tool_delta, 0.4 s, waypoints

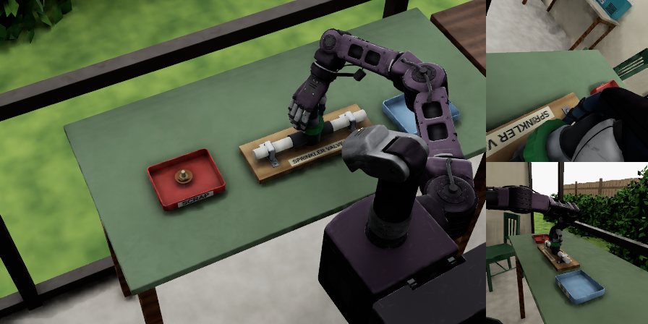R 144 1297 1173, 0 100 -1, -67 -1 -74, 56, tips 14 3 105, 17 72 106, 3 71 105, -10 68 102, -23 70 92. Base. Camera 1388, -1 78 63, 100 2 0

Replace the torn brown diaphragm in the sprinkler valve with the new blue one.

R500499501501500508482t501544489i499477496m501487498r500499500l500498500 B500500500
